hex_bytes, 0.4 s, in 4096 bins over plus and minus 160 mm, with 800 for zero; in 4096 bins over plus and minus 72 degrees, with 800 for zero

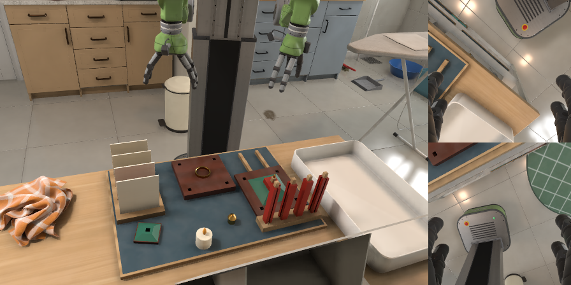R -95 459 946, 1 100 -1, -100 1 8, 126, tips 18 -74 147, 18 74 147, -18 74 147, -18 -74 147. L 273 459 1017, -3 100 -1, 51 2 86, 126, tips 18 74 147, 18 -74 147, -18 -74 147, -18 74 147. Base. Camera 679, 5 59 81, 100 -8 0

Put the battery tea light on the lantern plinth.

86D7678058008008001C580089A80080077380080077380080088D80076B7B07F98008008001D480076380180089E80180089E801800762801800800800
